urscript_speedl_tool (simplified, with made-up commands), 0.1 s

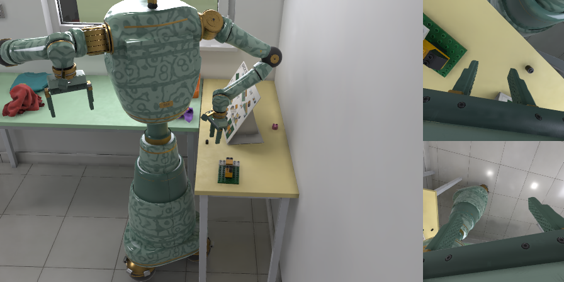R -432 706 1188, 1 100 0, -91 0 -42, 110. L 42 1136 1672, -11 99 -5, -44 0 90, 50. Base. Camera 1233, 1 57 82, 100 -2 0

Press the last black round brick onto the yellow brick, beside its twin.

right: speedl(in_tool([0.000, 0.000, 0.000, 0.00, 0.00, 0.00]), a=5)
right: rq_move(0)
left: speedl(in_tool([0.005, 0.187, 0.046, -0.07, -0.17, 0.89]), a=5)
left: rq_move(138)
set_base([0.000, 0.000, 0.00])
